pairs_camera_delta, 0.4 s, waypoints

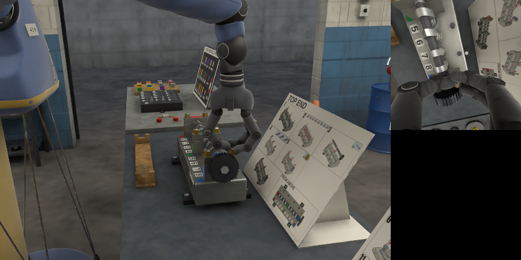R 96 53 944, 2 95 32, 99 2 -14, 0, tips 0 -13 159, 15 -2 156, -15 19 161. Base. Camera 513, -2 -95 -31

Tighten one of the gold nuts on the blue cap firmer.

position x=+3 y=+1 z=+0 rotation rx=+0.3 ry=+13.5 rz=+4.6 thumb thumb_x=+0 thumb_y=+19 thumb_z=-12 index index_x=+0 index_y=-6 index_z=-4 middle middle_x=+0 middle_y=-21 middle_z=-10 | base forward=+0 left=+0 turn_left=+0.0
